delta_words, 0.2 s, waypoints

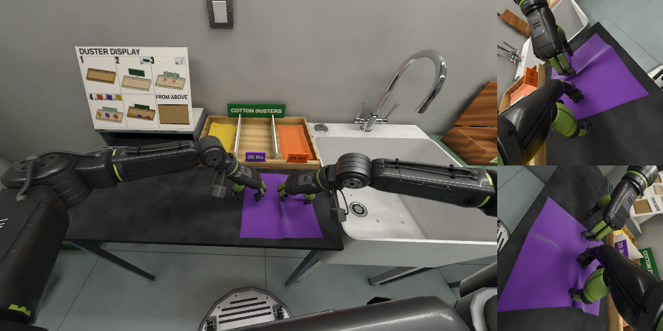R 153 491 305, 12 98 16, -95 6 32, 54, tips 15 14 124, 25 88 126, 7 80 125, -10 40 66, -21 39 60. L -5 493 316, -9 100 2, -99 -9 -10, 50, tips 15 -15 124, 24 -80 126, 7 -80 126, -10 -40 66, -22 -39 59. Base. Head -8 47. Camera 508, 0 73 68, 100 0 0

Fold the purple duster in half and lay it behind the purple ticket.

R right 1 up 14 away 25 tipaway 1 tipleft 2 close 2t500500500i499495500m500500500l500500500 L right 1 up 14 near 25 cw 1 tipright 2t500499501i500501500m500500500r500500500l501500499 B500500500
